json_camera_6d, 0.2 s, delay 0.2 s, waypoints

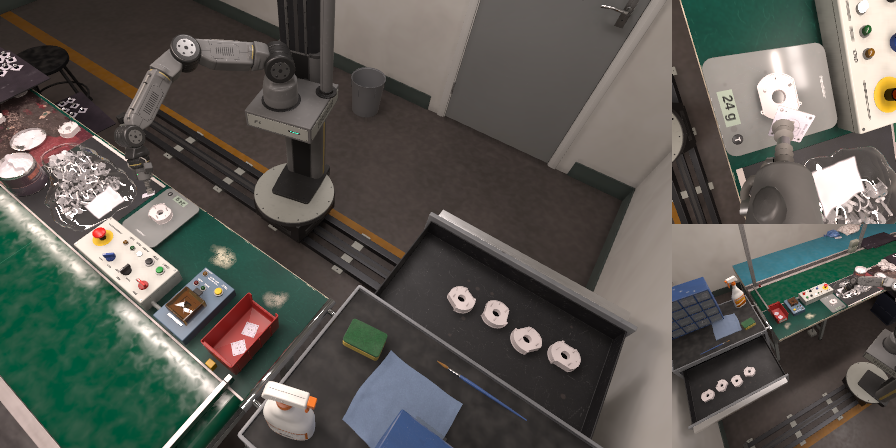R -635 -104 1405, 15 90 41, -57 42 -71, 0. Base. Camera 1192, 4 -59 -80
{"arm": {"position": [-0.635, -0.104, 1.405], "rotation": [0.806, 0.130, -0.577, -0.573, 0.418, -0.706], "gripper": 0.000}, "base": [0.000, 0.000, 0.000]}

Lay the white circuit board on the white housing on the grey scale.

{"arm": {"position": [-0.612, -0.055, 1.420], "rotation": [0.820, 0.164, -0.548, -0.562, 0.406, -0.720], "gripper": 0.000}, "base": [0.000, 0.000, 0.000]}
